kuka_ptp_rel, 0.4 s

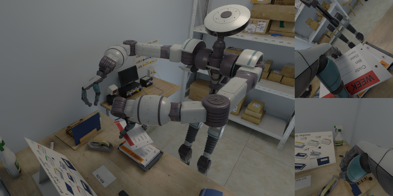R joints 95 74 -83 108 60 -64 86, 714 -426 311, 22 34 -91, 79 -61 -4, 11, tips 21 42 153, 33 73 155, 9 74 154. L joints 95 4 -95 68 -61 93 47, 621 -179 168, 7 -25 -97, 97 -19 12, 119, tips 21 23 146, 30 -140 148, 6 -140 150. Torso joints 558. Base. Camera 1176 430 916, -63 -57 -52, -67 74 1

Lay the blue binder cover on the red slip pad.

R: PTP_REL {A1 -2.68, A2 -2.43, A3 -0.60, A4 0.84, A5 -10.25, A6 -16.28, A7 23.59}
R: GRIP(10.9)
L: PTP_REL {A1 -3.75, A2 -4.75, A3 -3.73, A4 -9.64, A5 3.09, A6 3.54, A7 10.09}
